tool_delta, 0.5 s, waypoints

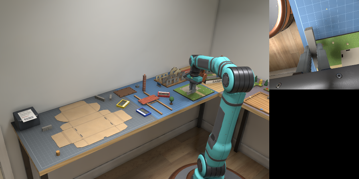R 425 858 1608, -1 100 -1, -61 0 79, 13. Base. Camera 942, 1 47 88, 100 -3 0

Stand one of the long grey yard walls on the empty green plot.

R436496545500499500495 B500500500
